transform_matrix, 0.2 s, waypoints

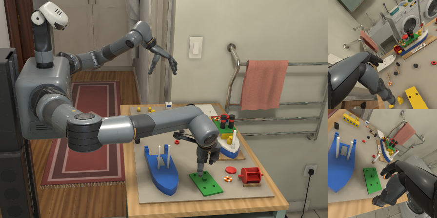R 595 -339 1008, 0 -1 -100, 56 83 0, 70, tips 16 3 124, 27 90 125, 6 90 125, -13 40 66. L 547 261 1147, 0 0 -100, -100 0 0, 96, tips 17 13 122, 29 -106 123, 6 -107 125, -18 -107 121. Base. Camera 242 -1332 1711, 18 89 -42, 98 -18 4
right matrix: -0.826 0.564 0.003 0.595 0.564 0.826 -0.007 -0.339 -0.007 -0.004 -1.000 1.008; gripper: 0.070; thumb: 0.016 0.003 0.124; index: 0.027 0.090 0.125; middle: 0.006 0.090 0.125; ring: -0.013 0.040 0.066
left matrix: 0.000 -1.000 0.000 0.547 -1.000 0.000 0.000 0.261 0.000 0.000 -1.000 1.147; gripper: 0.096; thumb: 0.017 0.013 0.122; index: 0.029 -0.106 0.123; middle: 0.006 -0.107 0.125; ring: -0.018 -0.107 0.121
base: 0.000 0.000 0.000

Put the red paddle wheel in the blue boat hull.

right matrix: -0.721 0.693 0.008 0.628 0.693 0.721 -0.013 -0.329 -0.015 -0.004 -1.000 1.002
